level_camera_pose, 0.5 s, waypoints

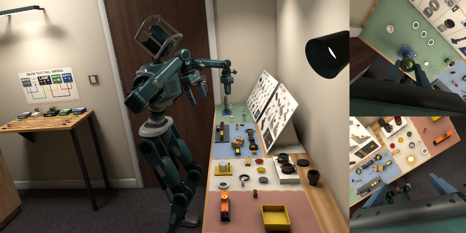R 63 360 1213, 25 96 -14, -48 0 -88, 110. L 322 561 1950, 0 100 0, 34 0 -94, 38. Base. Camera 723, -5 34 94, 99 14 0
R516590553525596486452500412110 L581640738500600500534500406038 B500500500

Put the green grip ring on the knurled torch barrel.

L578640736500600501534501406033
